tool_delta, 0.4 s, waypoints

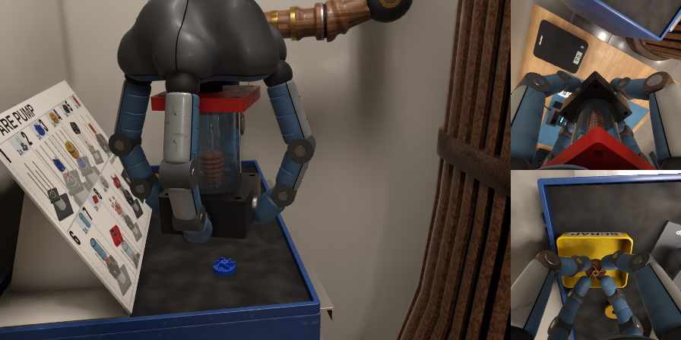R -125 318 1139, 1 100 0, -64 1 -77, 27, tips 0 -24 179, 24 0 179, 0 23 179, -24 0 179. L -40 155 392, 0 100 0, 19 0 98, 65, tips 0 41 179, 42 0 178, 0 -43 178, -43 1 178. Base. Camera 382, -1 31 95, 100 2 0

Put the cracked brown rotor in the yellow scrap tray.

R499501535500500500497t500502499i497499499m499499500r502500499 L500500499500500500485t500475489i465503483m499535483r535501483 B500500500
